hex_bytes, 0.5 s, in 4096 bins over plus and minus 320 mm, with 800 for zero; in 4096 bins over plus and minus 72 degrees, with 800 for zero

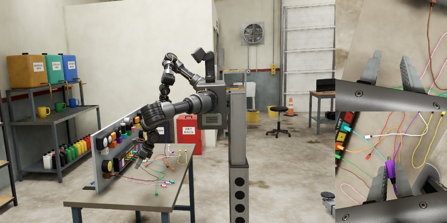R -58 407 2145, -12 96 25, 89 -1 46, 15. L -206 600 1638, -49 87 8, 15 0 99, 33. Base. Camera 1584, -1 17 98, 100 5 0

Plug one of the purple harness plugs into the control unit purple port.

96284C4C084D7D4718ECD800800800800800800B2D800800800
